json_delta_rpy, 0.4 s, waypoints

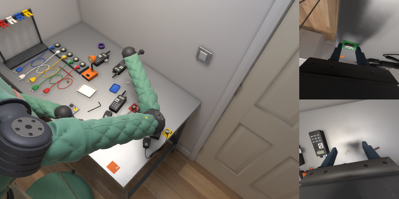R 858 109 118, 33 6 -94, 17 -99 -1, 78. L 339 -34 20, 11 -62 -78, 98 17 0, 42. Base. Camera 84 -633 1256, 47 36 -80, 69 -72 9

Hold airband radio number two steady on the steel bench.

{"right": {"position": {"x": 0.1, "y": 0.2, "z": -0.1}, "rotation": {"roll": 0.0, "pitch": 0.1, "yaw": 0.0}}, "left": {"position": {"x": 1.3, "y": -0.1, "z": -1.0}, "rotation": {"roll": 0.0, "pitch": -0.1, "yaw": 0.0}}, "base": {"forward": 0.0, "left": 0.1, "turn_left": 0.0}}
